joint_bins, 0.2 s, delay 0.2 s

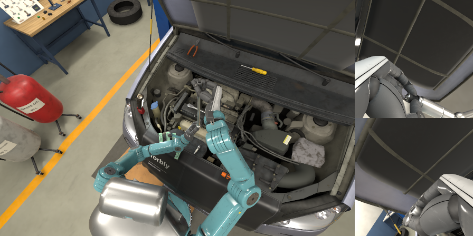R joints 114 12 -40 82 56 -65 118, 525 41 1549, 20 98 0, 98 -20 0, 0, tips 17 44 123, 17 52 124, 7 45 62. L joints 43 14 -49 96 60 32 109, 530 12 1218, -5 -42 91, -100 9 -1, 2, tips 16 -34 106, 18 -58 109, 6 -45 63. Torso joints 302. Base. Camera 184 -148 2006, 36 31 -88, 56 -83 -7

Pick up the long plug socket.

128 128 128 128 128 128 128 0 128 128 128 128 128 128 128 128 128 127 129 126 127 127 131 130 0 128 128 128 128 128 128 128 128 128 128 128 128 128
